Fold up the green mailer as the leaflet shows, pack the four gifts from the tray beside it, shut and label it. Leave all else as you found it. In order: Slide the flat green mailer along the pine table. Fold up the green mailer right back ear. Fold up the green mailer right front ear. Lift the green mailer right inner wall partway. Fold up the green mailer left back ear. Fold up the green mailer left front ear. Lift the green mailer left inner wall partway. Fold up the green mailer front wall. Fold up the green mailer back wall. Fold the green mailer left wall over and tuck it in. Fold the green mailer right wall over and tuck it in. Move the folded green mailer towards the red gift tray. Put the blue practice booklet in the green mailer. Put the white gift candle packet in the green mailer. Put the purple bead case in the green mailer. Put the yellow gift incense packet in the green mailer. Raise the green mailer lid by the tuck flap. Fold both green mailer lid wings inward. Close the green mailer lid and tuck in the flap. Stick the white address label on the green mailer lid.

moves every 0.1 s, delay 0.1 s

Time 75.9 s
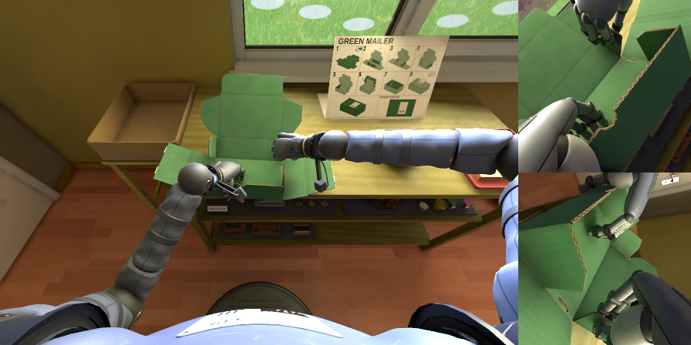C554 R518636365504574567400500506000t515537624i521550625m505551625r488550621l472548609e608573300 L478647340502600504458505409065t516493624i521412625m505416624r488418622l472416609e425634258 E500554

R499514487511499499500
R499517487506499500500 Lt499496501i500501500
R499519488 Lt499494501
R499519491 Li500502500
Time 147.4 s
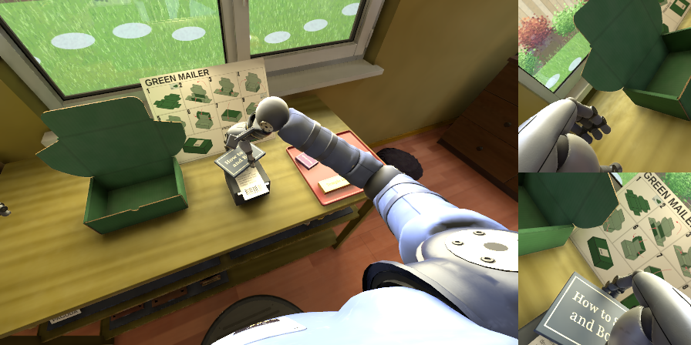C552 R479621360499600500433499574088t515495625i524599626m506598625r490542556l478541551e567605322 L348613301504598521484521404040t515481625i521426626m504426626r487425621l472424610e375599204 E480552

R455500487500516500500
R455500486500515500500
R455500486500513500500
R455500487500512500500
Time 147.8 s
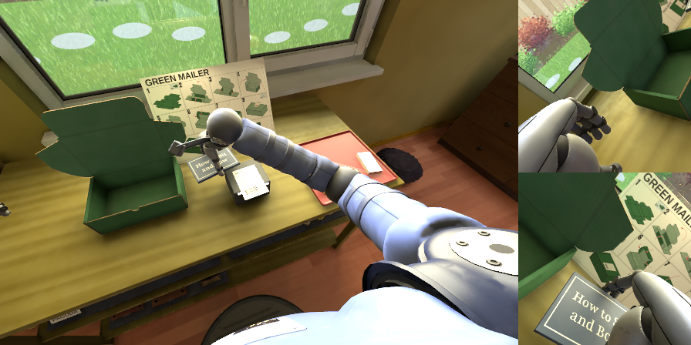C552 R458621354500600500451500587088t515495625i524599626m506598625r490542556l478541551e544607322 L348613301504598521484521404040t515481625i521426626m504426626r487425621l472424610e375599204 E480552

R455501487501510500500e452494496
R455501487501508500500e455492494
R455501487500506500500e457489493
R455501487500504500500e461480499
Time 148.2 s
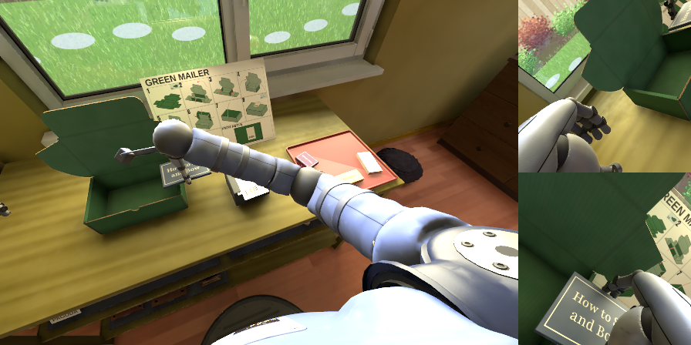C552 R438621348500600500463500593088t515495625i524599626m506598625r490542556l478541551e523603320 L348613301504598521484521404040t515481625i521426626m504426626r487425621l472424610e375599204 E480552

R455502487e466471504
R455501488e467466503
R456503488500500501500e466465499
R458506488e466467494
